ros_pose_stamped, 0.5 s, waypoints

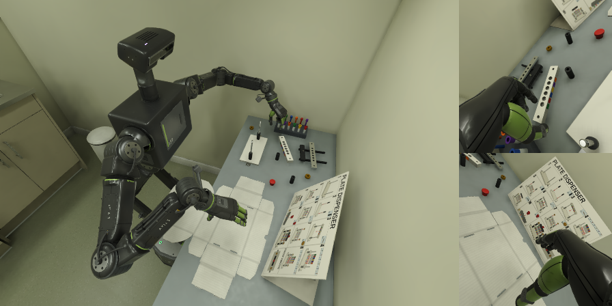R 403 -231 195, 0 0 -100, 91 41 0, 96, tips 15 -12 123, 21 106 124, 4 106 125, -13 107 122, -28 104 102. L 470 432 125, -1 -4 -100, -92 39 0, 27, tips 15 -17 124, 15 -76 125, 6 -43 74, -10 -40 66, -21 -39 59. Base. Camera 525 -574 897, -22 66 -72, 95 32 1
right_pose: {position: {x: 0.4031, y: -0.2307, z: 0.1952}, orientation: {x: -0.541, y: -0.841, z: -0.001, w: 0.000}}
right_gripper: {position: 0.0960}
right_thumb: {thumb_x: 0.0150, thumb_y: -0.0121, thumb_z: 0.1231}
right_index: {index_x: 0.0211, index_y: 0.1057, index_z: 0.1242}
right_middle: {middle_x: 0.0040, middle_y: 0.1063, middle_z: 0.1253}
right_ring: {ring_x: -0.0125, ring_y: 0.1067, ring_z: 0.1216}
right_little: {little_x: -0.0282, little_y: 0.1044, little_z: 0.1022}
left_pose: {position: {x: 0.4702, y: 0.4322, z: 0.1248}, orientation: {x: 0.553, y: -0.833, z: 0.012, w: 0.016}}
left_gripper: {position: 0.0273}
left_thumb: {thumb_x: 0.0153, thumb_y: -0.0173, thumb_z: 0.1242}
left_index: {index_x: 0.0153, index_y: -0.0760, index_z: 0.1255}
left_middle: {middle_x: 0.0063, middle_y: -0.0434, middle_z: 0.0740}
left_ring: {ring_x: -0.0098, ring_y: -0.0401, ring_z: 0.0657}
left_little: {little_x: -0.0212, little_y: -0.0393, little_z: 0.0595}
base: {forward: 0.0000, left: 0.0000, turn_left: 0.000}

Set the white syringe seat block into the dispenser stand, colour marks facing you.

right_pose: {position: {x: 0.4032, y: -0.2306, z: 0.1951}, orientation: {x: -0.541, y: -0.841, z: -0.002, w: 0.000}}
right_thumb: {thumb_x: 0.0149, thumb_y: -0.0120, thumb_z: 0.1231}
right_ring: {ring_x: -0.0126, ring_y: 0.1067, ring_z: 0.1216}
left_pose: {position: {x: 0.5313, y: 0.3986, z: 0.0698}, orientation: {x: 0.764, y: -0.644, z: 0.037, w: 0.029}}
left_thumb: {thumb_x: 0.0151, thumb_y: -0.0167, thumb_z: 0.1242}
left_index: {index_x: 0.0152, index_y: -0.0764, index_z: 0.1255}
left_middle: {middle_x: 0.0063, middle_y: -0.0437, middle_z: 0.0734}
left_ring: {ring_x: -0.0098, ring_y: -0.0400, ring_z: 0.0657}
left_little: {little_x: -0.0209, little_y: -0.0394, little_z: 0.0595}
base: {forward: 0.0000, left: -0.0001, turn_left: 0.000}
